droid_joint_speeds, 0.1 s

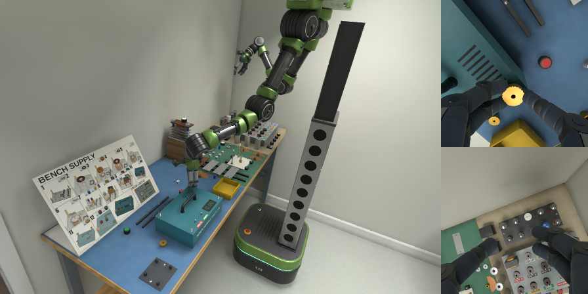R joints 17 12 128 48 -110 110, 534 -265 1243, 37 -4 -93, -26 -96 -6, 42, tips 0 -30 145, 12 29 147, -12 29 146. L joints 66 20 59 37 -94 67, 331 624 904, 0 0 -100, 72 -70 0, 16, tips 0 18 145, 12 -16 147, -12 -15 146. Torso joints 828. Base. Camera -145 1382 1556, 37 -81 -46, -88 -46 9

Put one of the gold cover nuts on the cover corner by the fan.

[0.00, 0.00, 0.00, 0.00, 0.00, 0.00, 0.67, 0.000, 0.000, 0.000, 0.000, 0.000, 0.000, 0.000, 0.000, 0.000, 0.00, 0.01, -0.03, 0.00, 0.02, -0.01, 0.99, 0.000, 0.000, 0.000, 0.000, 0.000, 0.000, 0.000, 0.000, 0.000, 0.000, 0.000, 0.000, 0.00]
